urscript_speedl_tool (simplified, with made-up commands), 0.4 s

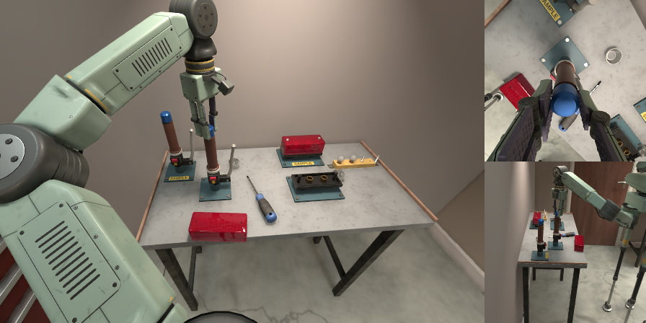R -93 278 470, 0 100 1, 56 0 83, 30. Base. Camera 1344, 0 65 76, 100 0 0

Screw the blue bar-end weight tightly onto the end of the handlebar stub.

speedl(in_tool([0.000, 0.000, 0.003, 0.00, -0.02, 2.10]), a=5)
rq_move(200)
set_base([0.000, 0.000, 0.000])
